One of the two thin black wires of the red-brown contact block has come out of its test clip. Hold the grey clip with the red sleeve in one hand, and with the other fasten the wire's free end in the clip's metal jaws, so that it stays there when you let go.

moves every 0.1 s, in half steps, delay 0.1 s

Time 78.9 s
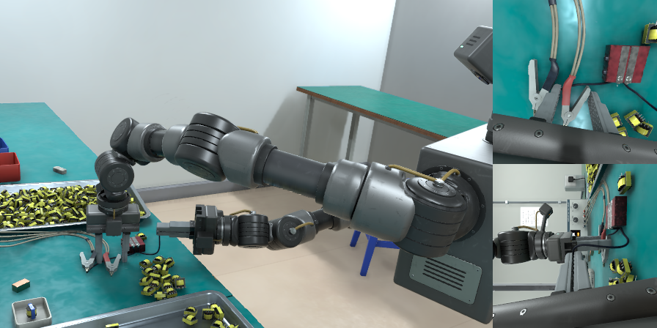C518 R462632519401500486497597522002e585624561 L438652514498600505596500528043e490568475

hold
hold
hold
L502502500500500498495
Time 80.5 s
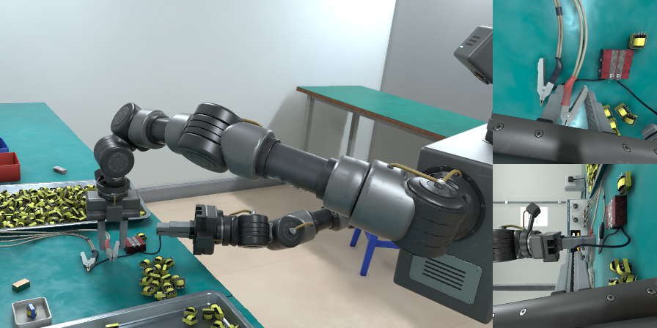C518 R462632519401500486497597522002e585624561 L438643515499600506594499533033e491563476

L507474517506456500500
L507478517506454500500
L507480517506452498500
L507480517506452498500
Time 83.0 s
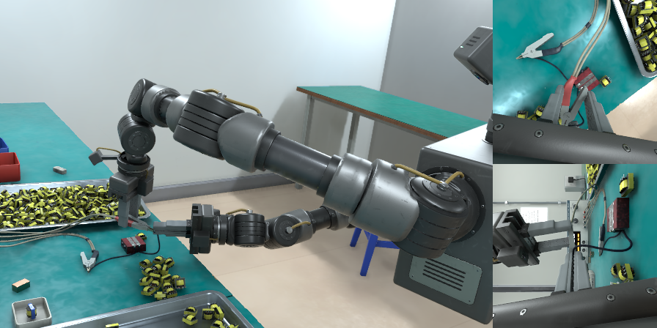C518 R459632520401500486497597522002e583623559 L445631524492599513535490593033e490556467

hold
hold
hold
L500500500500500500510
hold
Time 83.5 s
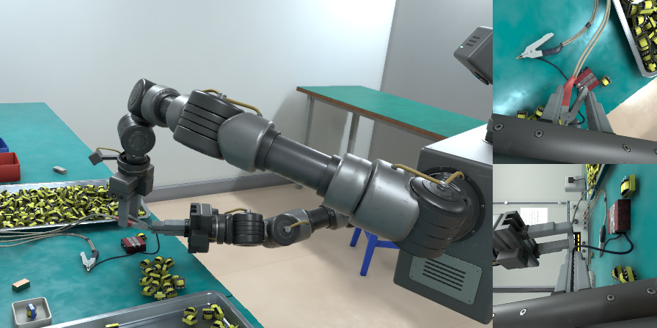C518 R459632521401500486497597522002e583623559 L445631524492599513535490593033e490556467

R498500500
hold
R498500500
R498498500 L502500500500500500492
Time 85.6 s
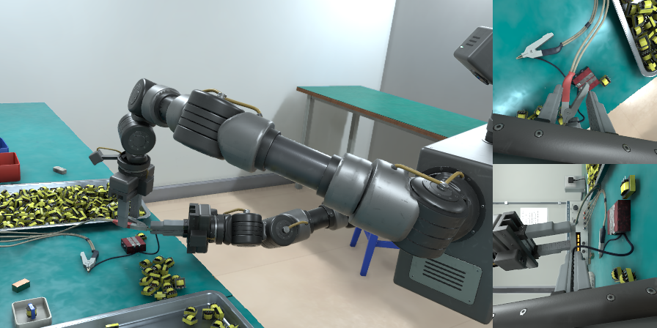C518 R458632521401500486497597522002e583623558 L445631524492599513535490593037e490555467

hold
hold
hold
L500500500500500500514
hold
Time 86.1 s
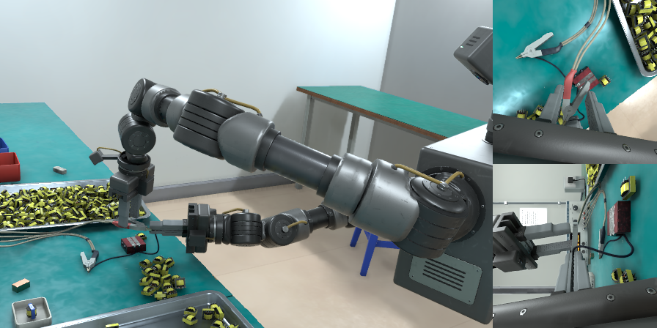C518 R458632521401500486497597522002e583622558 L445631524492599513535490593035e490555467

hold
hold
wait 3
L500502500
L500504502500500498500
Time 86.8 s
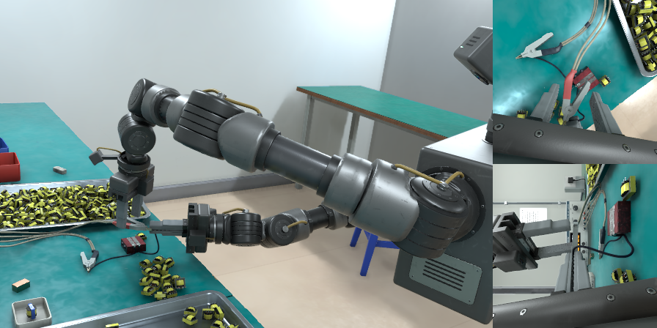C518 R458632521401500486497597522002e583622558 L445631524492599513535490593049e490556468

L498510502498500494500
L494514502495502490500
L494514502
L496510502498500494500
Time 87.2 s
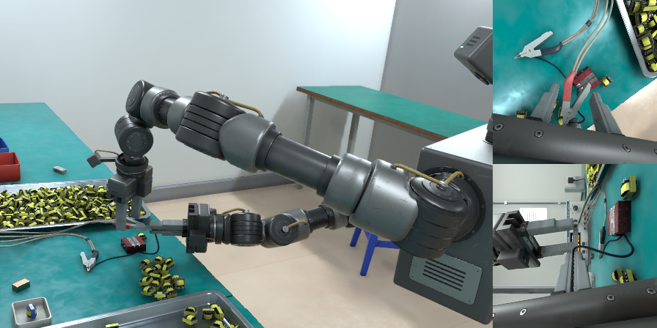C518 R458632521401500486497597522002e583622558 L445633524496599512535490593049e491557472

L498506500
L500502500500500498500
hold
L500500500500500500486
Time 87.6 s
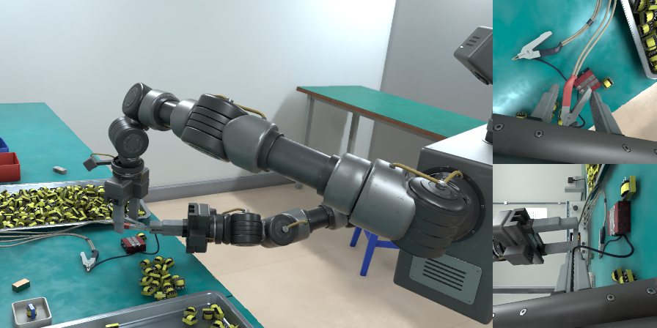C518 R458632521401500486497597522002e583622558 L444634524498599511535490593049e492559477

hold
hold
R500500500
hold
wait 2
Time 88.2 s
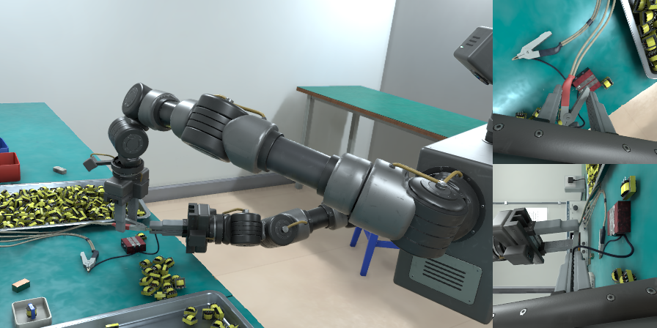C518 R458632521401500486497597522002e583622558 L444634524498599511535490593038e492559477

hold
R498500502
R494500502
hold
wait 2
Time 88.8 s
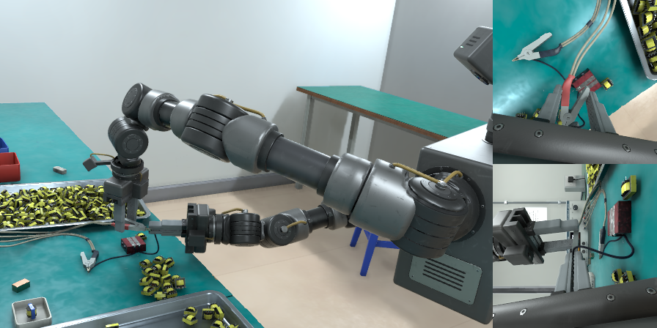C518 R457632521401500486497597522002e582622557 L443634524498599511535490593038e492559477

R494500504
R493500507
hold
hold
hold
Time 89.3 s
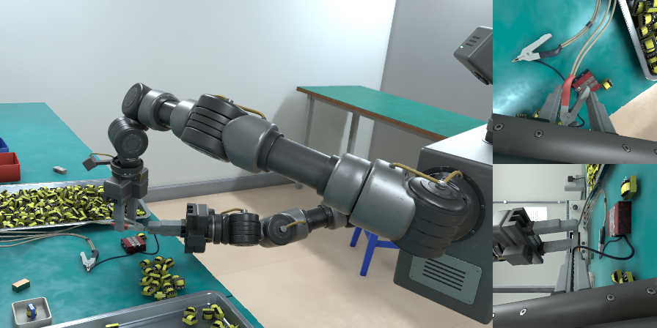C518 R457633521401500485497597522002e582622557 L443634525497599511535490593038e492559477

R500498502
R506498500
R508498499
R508498499
R506498498
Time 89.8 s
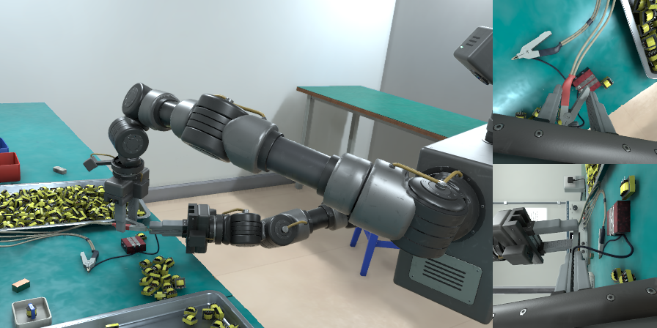C518 R458632521401501486497597522002e583622558 L444634525499599511535490593038e492559477

hold
hold
hold
R500500500500500500511
R498500502
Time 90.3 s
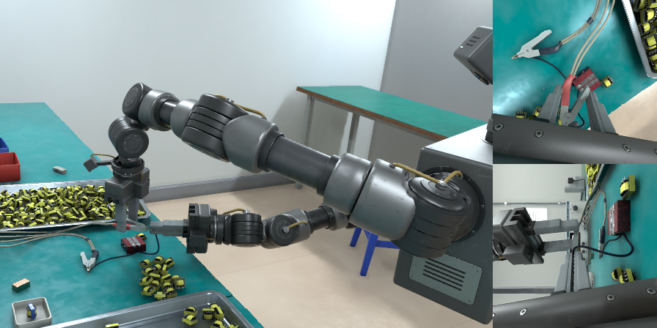C518 R458632521401500487497597522002e583623558 L444634524499599511535490593038e492559477

hold
hold
R506498501
R512498503
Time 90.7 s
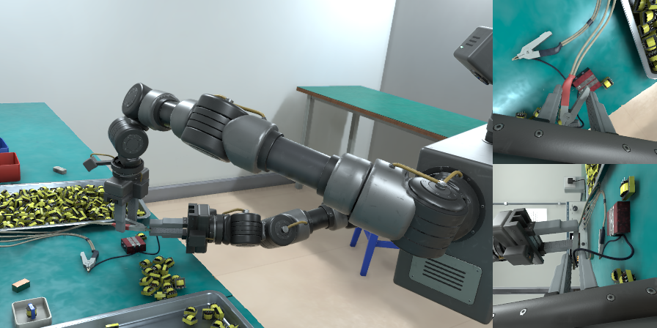C518 R458632521401500487497597522013e583623557 L444634524498599511535490593038e492559477

R524498504
R537498505500500500518
R553494506e529516556 L500500500500506500500
R565492509 L500502496500512502500
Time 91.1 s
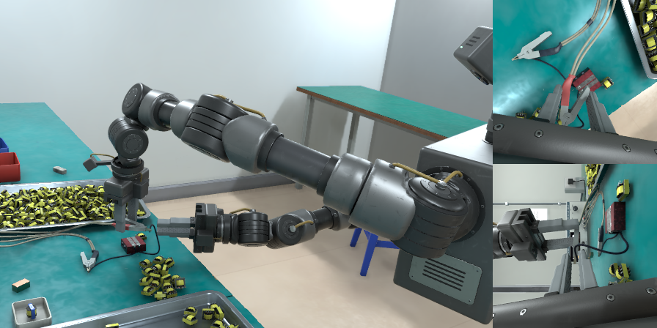C518 R464632522401501487498597522022e587626565 L444634524499599511536490593038e492559477

R571488510 L499506492500522504500
R575488510 L497510488500532504500
R569486508 L495514486500542506500
R561488509e532508546 L493516485499548506500
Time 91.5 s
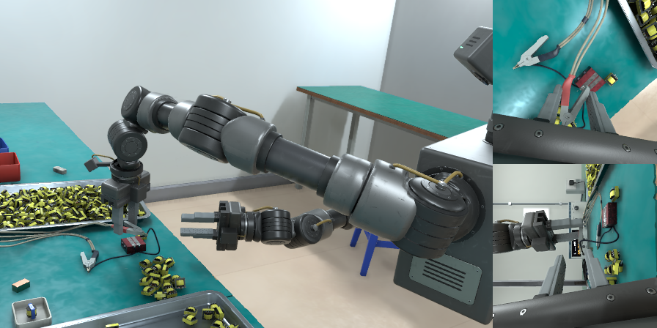C518 R477630524401501487498597522031e593629574 L443636523498599511551491586038e491559474

R543492506 L493516485499550506500
R528494504 L495516482499550506500
R514498503 L495518482501552508500
L494518480501552508500
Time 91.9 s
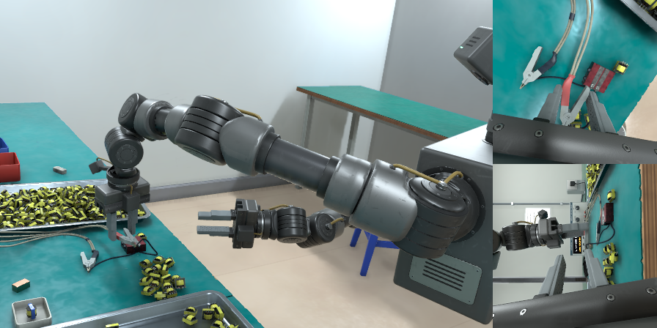C518 R485628525401501487498597522031e598630581 L442640519498599512579495561038e490559470

L495516482500550506500
L495516484500548506500e493510483
L495520484500542506500e491520483
L495526484499534506500e493518485
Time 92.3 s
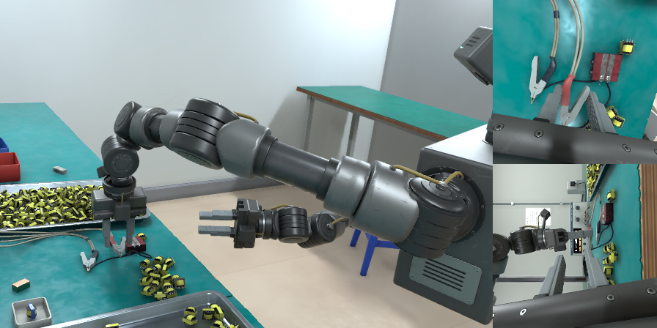C518 R485628525401501487498597522031e598630581 L441643517497599513593498535038e488559467

L495532484498522504500
L497532488500512502500
L497528492
L498524496
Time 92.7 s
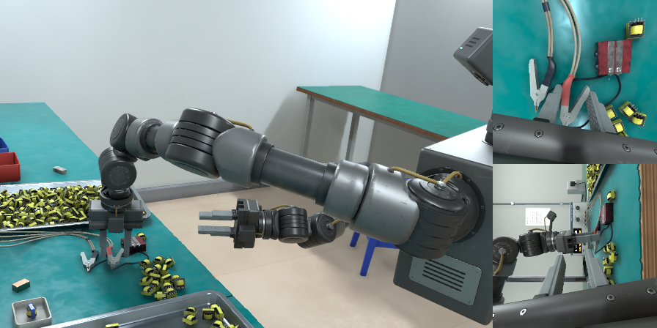C518 R485628525401501487498597522031e598630581 L440649514497599513597500522038e487564463

L500516498500500500500
L500510500
hold
hold
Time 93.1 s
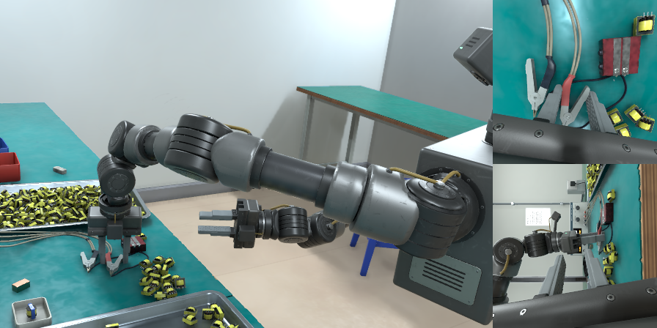C518 R485628525401501487498597522031e598630581 L440652514497599513597500522038e487565464

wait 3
L500502498
hold
hold
L500502500500500500510
L500502500500500500507
hold
hold
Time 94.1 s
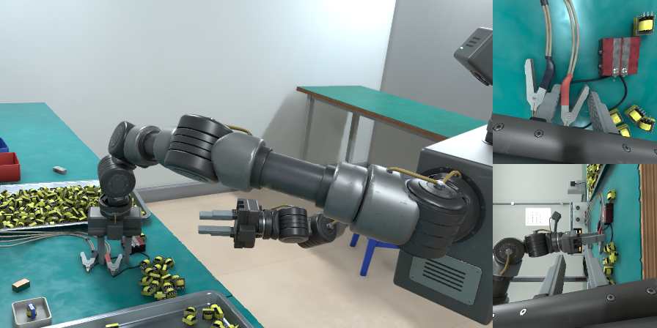C518 R485628525401500487497597522031e598630581 L440652514497599513598500522048e487566463

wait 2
L500500498
L500496498
L500488498
L502474500
L504458500
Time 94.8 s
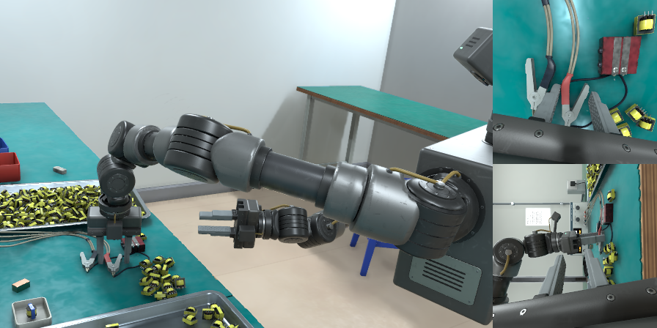C518 R485628525401501487498597522031e598630581 L440651513497599513597500522045e487565463

L506440500
L508428495
L508424495
L507432493
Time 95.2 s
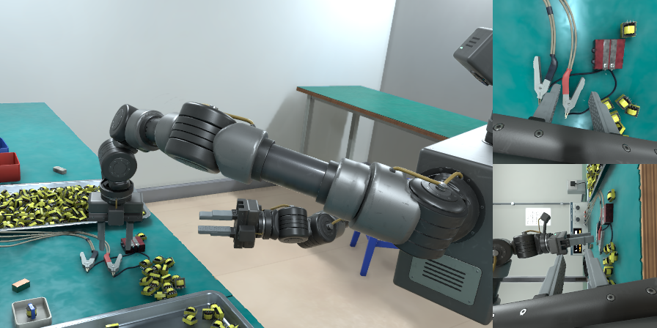C518 R485628525401500487497597522031e598630581 L441641513497599513597500522045e487559461

L508448495
L506466496
L502482498
hold
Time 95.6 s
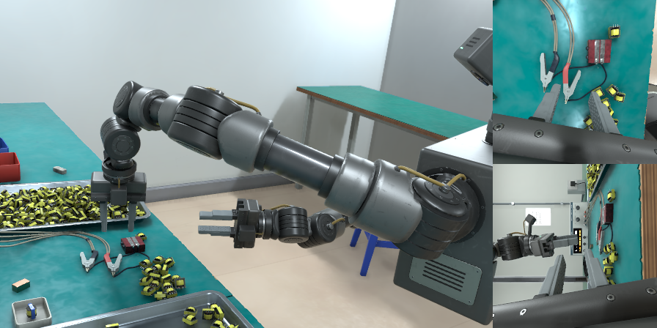C518 R485628525401500487497597522031e598630581 L442630512497599513598500522045e488553460

hold
hold
hold
hold
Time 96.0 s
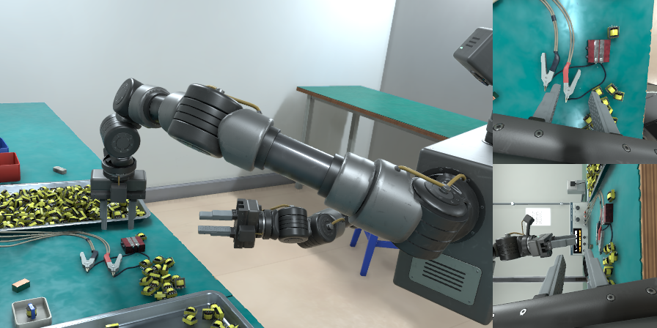C518 R485628525401501487498597522031e598630581 L442629512497599513598500522045e489552460

hold
hold
hold
hold
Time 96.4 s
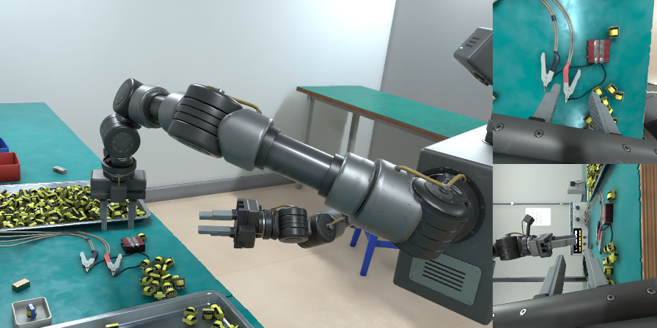C518 R485628525401501487498597522031e598630581 L442629512497599513597500522045e488552460

done
